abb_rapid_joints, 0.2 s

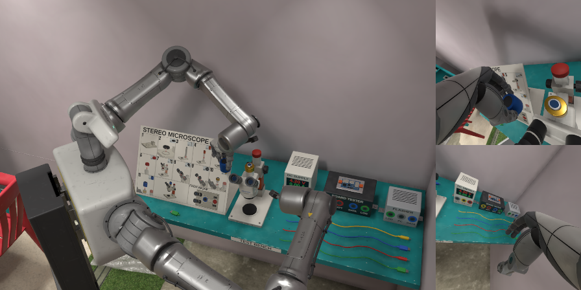R joints 41 82 -26 109 -104 69 -154, 584 -360 289, -1 0 -100, 99 17 -1, 69, tips 12 8 134, 26 94 136, 7 94 135, -11 44 71. L joints 110 34 -105 97 -80 100 -16, 524 84 259, 1 4 -100, -7 -100 -4, 34, tips 14 -22 134, 25 -72 135, 7 -72 136, -11 -47 60. Torso joints 739. Base. Camera -55 -1056 1362, 34 70 -62, 87 -48 -7
T_ROB_R: MoveAbsJ [40.6,82.0,-25.8,108.7,-104.0,69.2,-153.9], vmax, fine, tool0;
T_ROB_R: g_MoveTo 69.3;
T_ROB_R: Set_thumb [11.7,8.3,133.9];
T_ROB_R: Set_index [25.7,93.6,135.6];
T_ROB_R: Set_middle [6.7,94.0,135.5];
T_ROB_R: Set_ring [-11.0,43.6,71.3];
T_ROB_L: MoveAbsJ [110.3,33.7,-104.6,97.3,-79.7,99.7,-16.4], vmax, fine, tool0;
T_ROB_L: g_MoveTo 34.2;
T_ROB_L: Set_thumb [13.8,-21.7,134.2];
T_ROB_L: Set_index [25.3,-71.8,135.4];
T_ROB_L: Set_middle [6.6,-72.3,135.7];
T_ROB_L: Set_ring [-10.6,-46.7,60.4];
Set_torso [738.7];
Set_base [0.0,0.0,0.0];

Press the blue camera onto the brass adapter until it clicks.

T_ROB_R: MoveAbsJ [40.5,82.0,-25.8,108.7,-104.1,69.1,-153.9], vmax, fine, tool0;
T_ROB_R: g_MoveTo 69.4;
T_ROB_R: Set_thumb [11.5,8.6,133.9];
T_ROB_R: Set_index [25.7,93.5,135.6];
T_ROB_R: Set_middle [6.7,93.9,135.5];
T_ROB_R: Set_ring [-11.0,43.6,71.4];
T_ROB_L: MoveAbsJ [113.0,31.1,-104.2,89.7,-80.1,100.7,-25.2], vmax, fine, tool0;
T_ROB_L: g_MoveTo 19.7;
T_ROB_L: Set_thumb [14.8,-51.7,126.2];
T_ROB_L: Set_index [23.2,-57.3,130.6];
T_ROB_L: Set_middle [6.1,-57.5,129.8];
T_ROB_L: Set_ring [-10.6,-46.8,60.4];
Set_torso [739.5];
